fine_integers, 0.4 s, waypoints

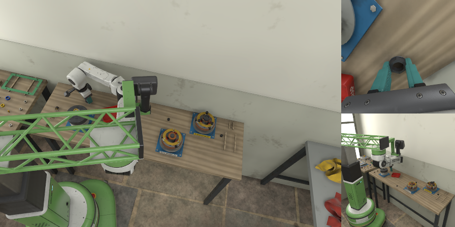R 140 568 17, 10 7 -99, -57 82 0, 34. Base. Camera 374 -378 1313, 16 52 -84, 98 -15 10
13979,56829,1700,-9058,28877,495,3379,0,0,0

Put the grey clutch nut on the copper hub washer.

14227,56545,2566,-9061,28880,507,2054,2,-4,1
